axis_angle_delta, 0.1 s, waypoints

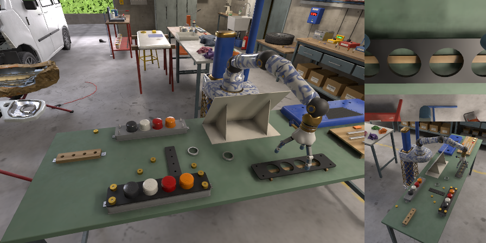R 684 53 72, 0 -1 -100, 51 86 0, 140, tips 0 -78 147, 67 39 146, -68 39 147. Base. Camera 1221 -598 700, -81 17 -57, 20 98 1

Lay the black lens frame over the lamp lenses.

position: -0.1 0.1 -3.0; rotation: 0.02 -0.36 -0.93 0.3; gripper: 13.9; thumb: 0.0 0.1 0.0; index: 0.0 0.0 0.0; middle: 0.1 0.0 0.0
base: 0.0 0.1 0.0
